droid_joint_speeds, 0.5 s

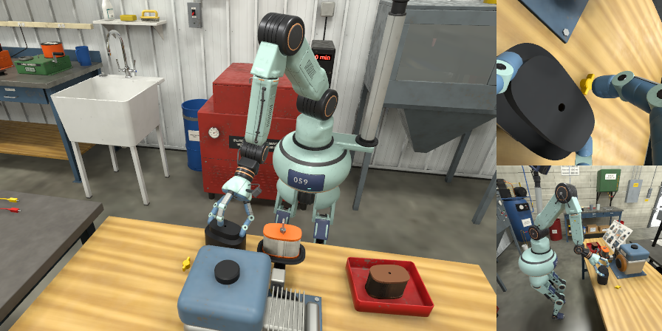R joints 25 33 133 -18 -45 66, 485 -188 120, 76 -15 -63, 15 -91 39, 80, tips 0 -61 146, 19 10 142, -50 35 146. Torso joints 287. Base. Camera 1132 89 740, -82 -26 -51, -30 95 1

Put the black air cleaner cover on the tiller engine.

[0.01, -0.24, 0.03, -0.09, 0.20, 0.11, 0.55, 0.000, 0.002, -0.001, 0.000, 0.000, 0.000, -0.001, -0.002, 0.000, 0.000, 0.000, 0.000, 0.000]
